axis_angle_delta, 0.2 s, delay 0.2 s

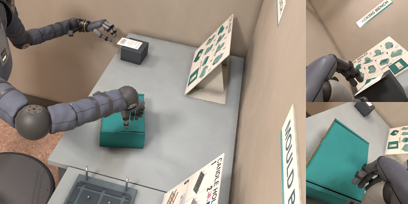R 578 -188 897, 6 0 -100, 23 97 2, 30, tips 15 25 124, 21 69 126, 4 69 126, -13 70 122, -27 72 109. L 527 522 845, 80 -34 -50, -46 19 -87, 27, tips 15 -26 125, 24 -68 126, 6 -67 126, -10 -41 66, -21 -39 60. Base. Camera 467 -1247 1838, 14 77 -62, 99 -9 11

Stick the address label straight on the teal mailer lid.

right position: 0.0 0.0 0.0; gripper: 2.9; thumb: 0.0 0.0 0.0; index: 0.0 0.0 0.0; middle: 0.0 -0.1 0.0; ring: 0.0 0.0 0.0; little: 0.0 0.0 0.0
left position: 1.3 -0.6 0.0; rotation: 0.30 0.94 0.15 0.1; gripper: 2.7; thumb: 0.0 0.0 0.0; index: 0.0 0.0 0.0; middle: 0.0 0.0 0.0; little: 0.0 0.0 0.0
base: 0.0 0.0 0.0
